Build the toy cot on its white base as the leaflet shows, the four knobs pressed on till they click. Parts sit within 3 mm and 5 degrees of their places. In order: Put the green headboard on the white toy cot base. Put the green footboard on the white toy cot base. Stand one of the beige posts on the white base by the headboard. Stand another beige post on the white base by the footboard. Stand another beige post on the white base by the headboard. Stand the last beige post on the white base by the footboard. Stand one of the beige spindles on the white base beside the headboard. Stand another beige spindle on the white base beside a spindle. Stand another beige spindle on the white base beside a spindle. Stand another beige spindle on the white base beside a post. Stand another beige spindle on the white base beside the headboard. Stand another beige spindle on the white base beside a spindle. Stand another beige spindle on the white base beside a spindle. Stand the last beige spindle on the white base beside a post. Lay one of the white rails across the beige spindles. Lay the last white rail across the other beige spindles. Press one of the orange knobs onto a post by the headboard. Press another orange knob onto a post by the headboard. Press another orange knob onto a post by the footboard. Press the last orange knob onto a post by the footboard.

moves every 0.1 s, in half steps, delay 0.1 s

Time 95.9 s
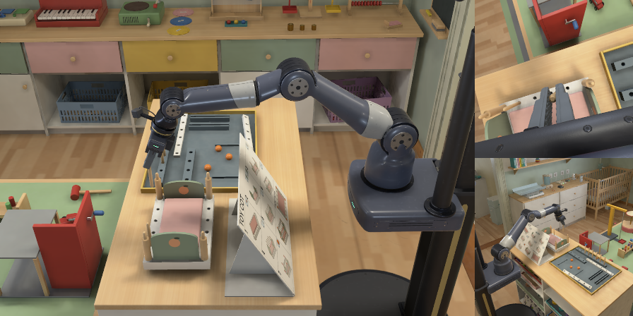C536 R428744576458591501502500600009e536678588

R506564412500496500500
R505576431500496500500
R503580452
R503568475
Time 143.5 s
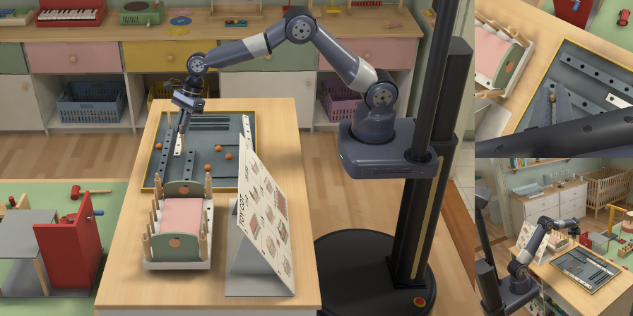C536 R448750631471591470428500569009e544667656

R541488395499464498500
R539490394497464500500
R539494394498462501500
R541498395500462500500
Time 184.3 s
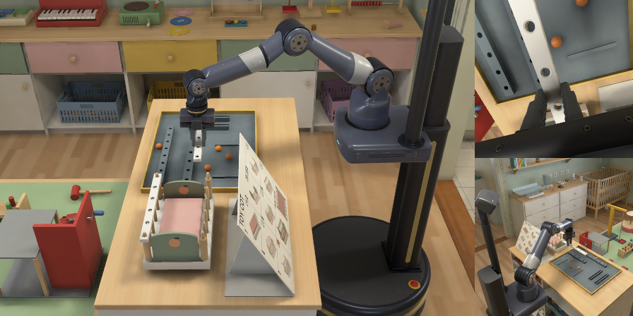C536 R463762631498600501600502501023e540677658

R538482415499500498500
R530492437
R520500460499500498500
R509502483
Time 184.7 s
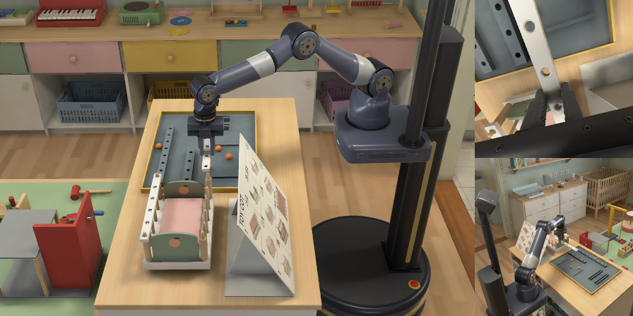C536 R470759613499600501600501500023e544677649

hold
hold
hold
B500507500
B500518500
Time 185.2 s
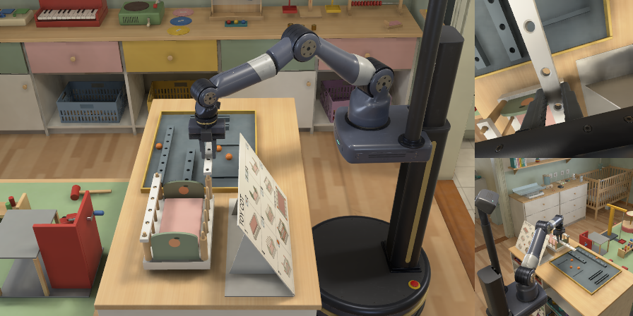C536 R471759610500600500600500500023e544678648

B501532500
B502543501
R503500498 B502552501
B501559501
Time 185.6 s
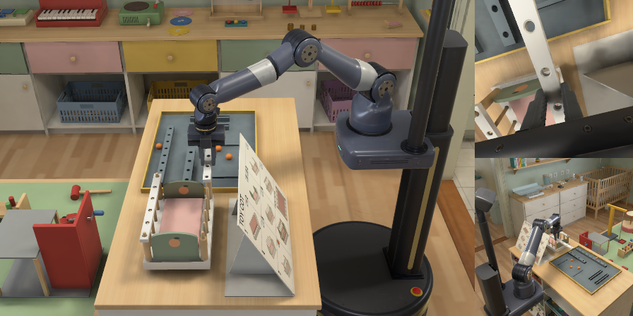C536 R471759598500600500600500500023e544678636

B501562500
B502563501
B502560501
B501555501
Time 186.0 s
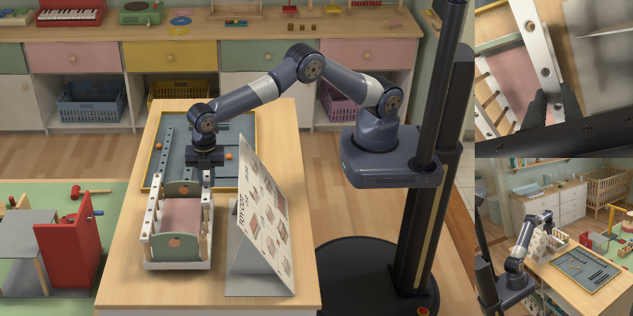C536 R471759571500600501600500501023e544678609

B501548500
B501538500
B501526500
B500513500
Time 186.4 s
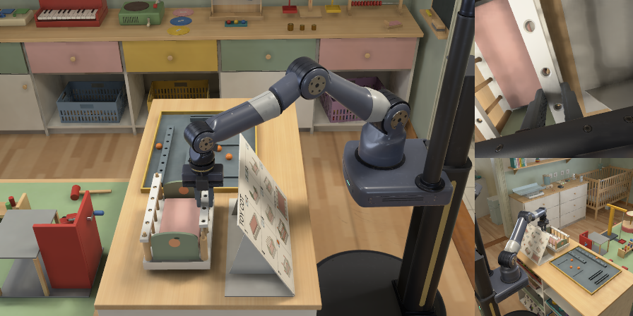C536 R471759550500600501600500501023e544678588

hold
hold
hold
hold
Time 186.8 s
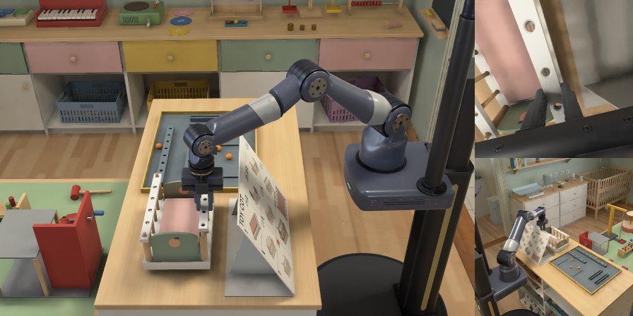C536 R471759548500600500600500501023e544678585

hold
hold
hold
R500500503
R499504506
